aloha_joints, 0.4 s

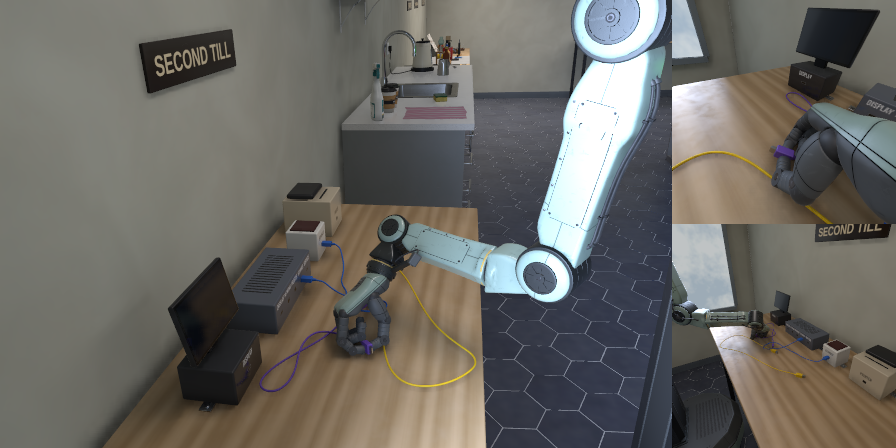R joints 28 3 88 45 -93 -50, 467 -18 -4, -26 38 -89, 83 56 -1, 0, tips 23 42 127, 25 67 129, 8 53 85, -14 49 76. Torso joints 711. Base. Camera 228 865 668, 29 -88 -38, -96 -29 -5
[0.489, 0.055, 1.536, 0.780, -1.630, -0.880, 0.00, 0.023, 0.042, 0.127, 0.025, 0.067, 0.129, 0.008, 0.053, 0.085, -0.014, 0.049, 0.076, 0.711, 0.000, 0.000, 0.000]

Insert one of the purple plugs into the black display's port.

[0.492, 0.052, 1.597, 0.791, -1.673, -0.839, 0.00, 0.026, 0.063, 0.117, 0.029, 0.047, 0.118, 0.008, 0.053, 0.079, -0.014, 0.050, 0.071, 0.711, 0.000, 0.000, 0.000]
